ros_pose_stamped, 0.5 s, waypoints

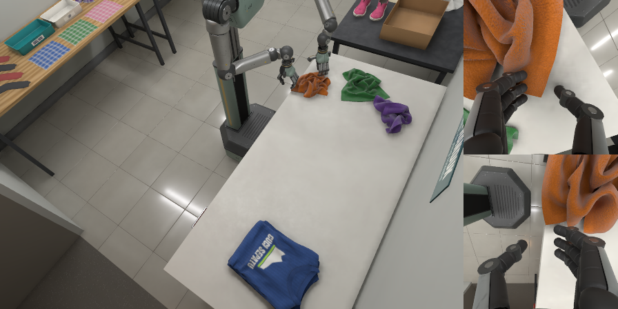R 329 -3 875, 6 1 -100, 99 14 6, 44, tips 0 -32 145, 23 30 147, 0 30 147, -23 31 146. L 441 233 820, 5 -7 -100, -70 71 -8, 45, tips 0 32 145, 23 -31 147, 0 -30 147, -23 -30 147. Base. Camera 939 -1230 2266, -39 38 -84, 83 54 -14
right_pose: {position: {x: 0.3291, y: -0.0029, z: 0.8745}, orientation: {x: 0.654, y: 0.756, z: 0.022, w: 0.018}}
right_gripper: {position: 0.0444}
right_thumb: {thumb_x: 0.0000, thumb_y: -0.0320, thumb_z: 0.1448}
right_index: {index_x: 0.0230, index_y: 0.0298, index_z: 0.1466}
right_middle: {middle_x: 0.0000, middle_y: 0.0301, middle_z: 0.1467}
right_ring: {ring_x: -0.0230, ring_y: 0.0307, ring_z: 0.1463}
left_pose: {position: {x: 0.4408, y: 0.2327, z: 0.8202}, orientation: {x: -0.378, y: 0.925, z: -0.039, w: 0.009}}
left_gripper: {position: 0.0446}
left_thumb: {thumb_x: 0.0000, thumb_y: 0.0319, thumb_z: 0.1448}
left_index: {index_x: 0.0230, index_y: -0.0307, index_z: 0.1468}
left_middle: {middle_x: 0.0000, middle_y: -0.0303, middle_z: 0.1466}
left_ring: {ring_x: -0.0230, ring_y: -0.0301, ring_z: 0.1466}
base: {forward: 0.0000, left: 0.0000, turn_left: 0.000}

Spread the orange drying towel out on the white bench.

right_pose: {position: {x: 0.3293, y: -0.0029, z: 0.8745}, orientation: {x: 0.654, y: 0.756, z: 0.022, w: 0.018}}
right_gripper: {position: 0.0450}
right_thumb: {thumb_x: 0.0000, thumb_y: -0.0325, thumb_z: 0.1449}
right_index: {index_x: 0.0230, index_y: 0.0302, index_z: 0.1467}
right_middle: {middle_x: 0.0000, middle_y: 0.0305, middle_z: 0.1468}
left_pose: {position: {x: 0.4419, y: 0.2314, z: 0.8300}, orientation: {x: -0.378, y: 0.925, z: -0.038, w: 0.009}}
left_gripper: {position: 0.0448}
left_thumb: {thumb_x: 0.0000, thumb_y: 0.0325, thumb_z: 0.1447}
left_index: {index_x: 0.0230, index_y: -0.0320, index_z: 0.1473}
left_middle: {middle_x: 0.0000, middle_y: -0.0294, middle_z: 0.1466}
left_ring: {ring_x: -0.0230, ring_y: -0.0292, ring_z: 0.1465}
base: {forward: -0.0001, left: 0.0001, turn_left: 0.000}
